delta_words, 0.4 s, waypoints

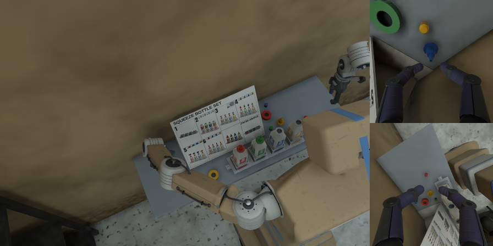R 476 1225 693, 0 100 0, -11 0 -99, 27, tips 0 -22 146, 0 22 147. L -275 1432 562, 12 94 32, -93 0 37, 31, tips 0 24 146, 0 -23 147. Base. Camera 2286, -11 89 44, 99 13 0

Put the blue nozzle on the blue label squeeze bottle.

R right 0 open 1t500500500i500500500 L down 45 open 1t500500500i500500500 B500500500
